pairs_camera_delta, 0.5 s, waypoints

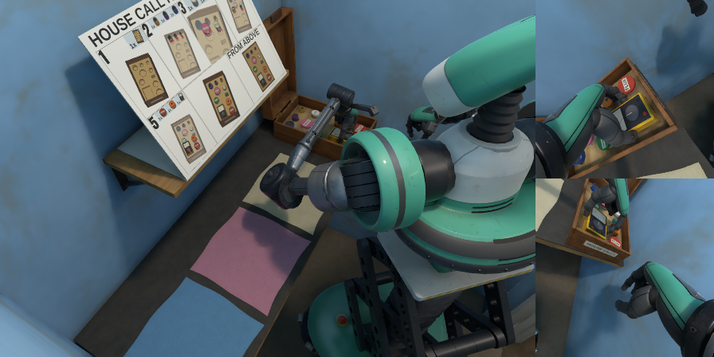R 479 -134 1145, 15 59 80, -56 -62 55, 11, tips 15 28 125, 15 66 126, 6 43 74, -10 40 66, -21 39 60. L 266 -149 1223, -6 74 67, -51 55 -66, 57, tips 15 -12 124, 24 -83 125, 7 -83 125, -10 -42 56, -22 -41 51. Base. Camera 912, -3 -65 -76

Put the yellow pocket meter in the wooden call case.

R: position x=+0 y=+0 z=-1 grip=+1 thumb thumb_x=+0 thumb_y=+0 thumb_z=+0 index index_x=+0 index_y=-1 index_z=+0 middle middle_x=+0 middle_y=+0 middle_z=-1 ring ring_x=+0 ring_y=+0 ring_z=-1 little little_x=+0 little_y=+0 little_z=+0 | L: position x=-2 y=+3 z=+3 rotation rx=+0.1 ry=+0.0 rz=-0.1 grip=-15 thumb thumb_x=+1 thumb_y=-22 thumb_z=-3 index index_x=-1 index_y=+12 index_z=-1 middle middle_x=+0 middle_y=+11 middle_z=-2 ring ring_x=+0 ring_y=+0 ring_z=+0 little little_x=+1 little_y=+1 little_z=+1 | base forward=+0 left=+0 turn_left=+0.0
